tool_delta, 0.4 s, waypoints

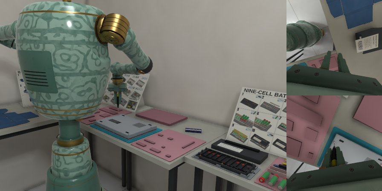R -158 388 1495, 0 100 0, 99 0 -11, 14. L -585 307 1503, 0 100 1, -25 -1 97, 22. Base. Camera 506, 0 22 97, 100 -1 0

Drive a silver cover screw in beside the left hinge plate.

R500498500499501411487 L500500499500500500500 B500500500
